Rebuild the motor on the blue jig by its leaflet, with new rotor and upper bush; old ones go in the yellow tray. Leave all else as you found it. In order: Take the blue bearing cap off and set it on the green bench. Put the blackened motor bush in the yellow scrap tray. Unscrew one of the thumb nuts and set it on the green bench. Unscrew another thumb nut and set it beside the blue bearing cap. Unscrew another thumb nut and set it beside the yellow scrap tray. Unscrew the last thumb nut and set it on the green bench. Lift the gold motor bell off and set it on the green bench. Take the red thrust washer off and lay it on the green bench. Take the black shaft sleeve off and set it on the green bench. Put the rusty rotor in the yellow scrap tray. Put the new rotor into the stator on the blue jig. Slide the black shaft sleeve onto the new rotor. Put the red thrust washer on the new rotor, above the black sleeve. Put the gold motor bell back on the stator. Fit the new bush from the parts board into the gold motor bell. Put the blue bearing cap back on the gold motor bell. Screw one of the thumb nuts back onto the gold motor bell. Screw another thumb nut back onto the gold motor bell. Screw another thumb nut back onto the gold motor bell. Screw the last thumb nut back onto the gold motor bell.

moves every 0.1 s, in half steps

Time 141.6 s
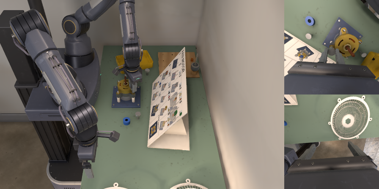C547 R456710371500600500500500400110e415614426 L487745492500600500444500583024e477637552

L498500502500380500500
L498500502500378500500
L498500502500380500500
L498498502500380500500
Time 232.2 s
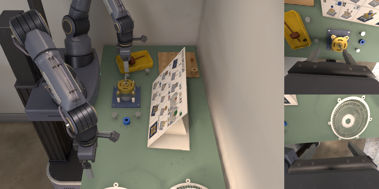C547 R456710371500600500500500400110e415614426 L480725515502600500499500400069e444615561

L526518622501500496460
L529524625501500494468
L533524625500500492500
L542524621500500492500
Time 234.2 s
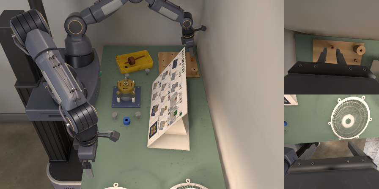C547 R456710371500600500500500400110e415614426 L573758576525597499499500400030e489661579

L509530494
L501514496
hold
L498500498
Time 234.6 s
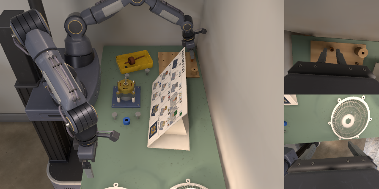C547 R456710371500600500500500400110e415614426 L573761575526597499499500400030e490665578

hold
hold
hold
L498498500
hold
L498498500
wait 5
L498510502
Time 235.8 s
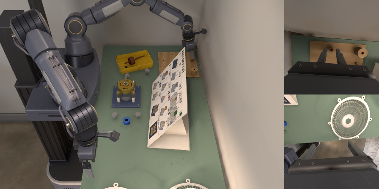C547 R456710371500600500500500400110e415614426 L573761575526597499499500400030e490665578

L496522501
L496526501
L498518500
L500510500
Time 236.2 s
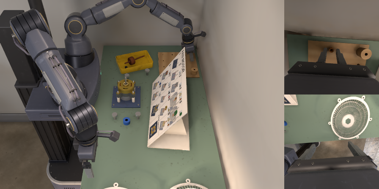C547 R456710371500600500500500400110e415614426 L573765575526597499499500400030e491667578

hold
L498498502
hold
L498498502500500498470
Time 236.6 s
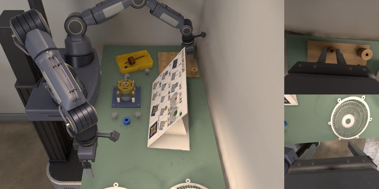C547 R456710371500600500500500400110e415614426 L573766575526597499499500400030e491668578

hold
hold
hold
hold
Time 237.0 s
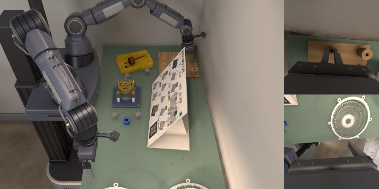C547 R456710371500600500500500400110e415614426 L573766575526596500499500400015e491667578

hold
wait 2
L498482500
L498460500
L494426501
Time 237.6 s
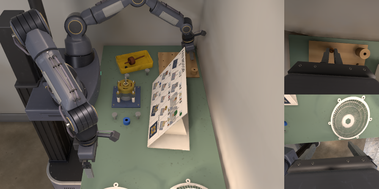C547 R456710371500600500500500400110e415614426 L573762575526596500499500400015e490665578

L486404499
L458408493
L427432489
L397452485
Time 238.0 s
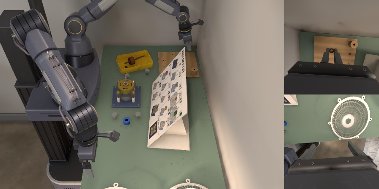C547 R456710371500600500500500400110e415614426 L565744573527596500499500400015e481648579

L377468481500500502500e427414509
L371476473e426422503
L370476465e424428492
L374476458e426436485
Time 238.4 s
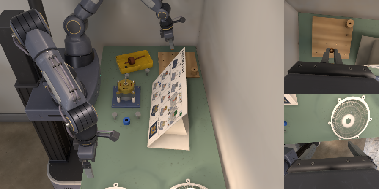C547 R456710371500600500500500400110e415614426 L538738568527596500499500400015e464629579

L380476449e426444481
L382474437
L388474430
L396474421
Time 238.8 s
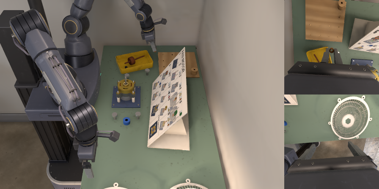C547 R456710371500600500500500400110e415614426 L513733554527596499499500400015e448618574

L404474413
L412474404
L419476399
L427476391
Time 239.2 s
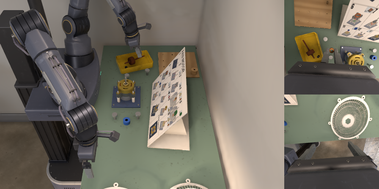C547 R456710371500600500500500400110e415614426 L493727534526596500499500400015e437613567

L436474387
L442476386
L448482395
L459494412
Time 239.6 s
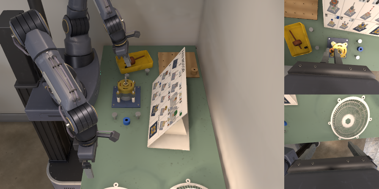C547 R456710371500600500500500400110e415614426 L481722510526597500499500400015e434611557

L470510437
L483520466
L492524488
L498516500
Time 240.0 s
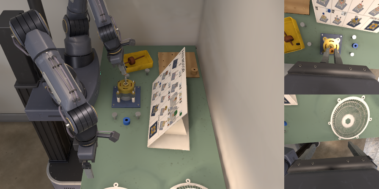C547 R456710371500600500500500400110e415614426 L477726501526597500499500400015e436612548

hold
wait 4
L499500504
hold
hold
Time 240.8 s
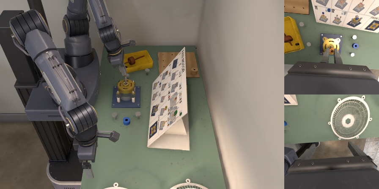C547 R456710371500600500500500400110e415614426 L477727501526597500499500400015e436612548

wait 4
L499508504
L499518504
L497520504
L498516502
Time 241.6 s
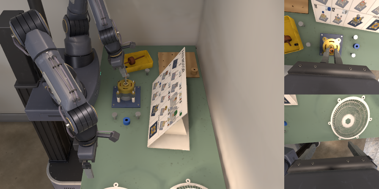C547 R456710371500600500500500400110e415614426 L477730501526597500499500400015e437613545

L498510502
hold
hold
hold
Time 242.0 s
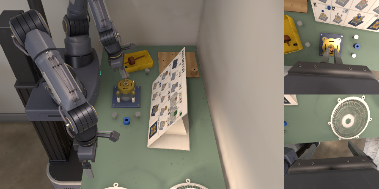C547 R456710371500600500500500400110e415614426 L477731501526597500499500400015e438613544

L500514502
L500532502
L498546502
L498552502
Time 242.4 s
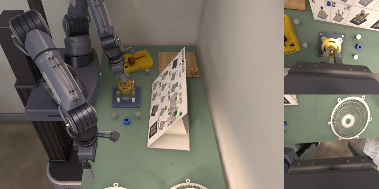C547 R456710371500600500500500400110e415614426 L477739501526597500499500400015e440615538

L497540504
L497524504
L498510502
hold
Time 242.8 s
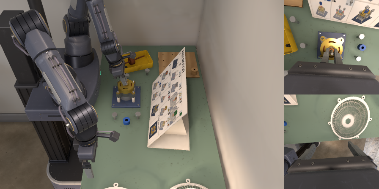C547 R456710371500600500500500400110e415614426 L477744501526597500499500400015e441617531

hold
L500500502500500500515
hold
hold
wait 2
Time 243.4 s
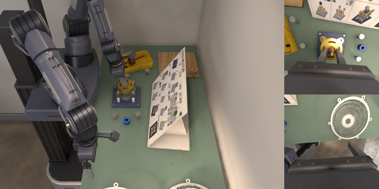C547 R456710371500600500500500400110e415614426 L477744501526597500499500400030e441618531

hold
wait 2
L498484502
L498466502
L498440502
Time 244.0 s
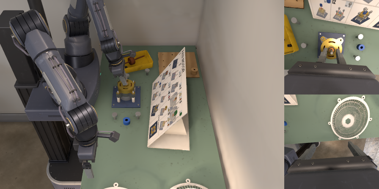C547 R456710371500600500500500400110e415614426 L477740501526597500499500400030e441616535

L498422500500500500518
L500426490500500502500
L499448473501500506500
L500484449500498508500
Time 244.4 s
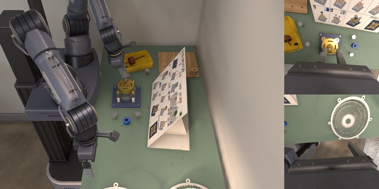C547 R456710371500600500500500400110e415614426 L477726498524597500499500400034e437613546

L502518429500500510500
L504544411499500514500
L504556401499500516500e565552411
L503562396501500516500e565564411
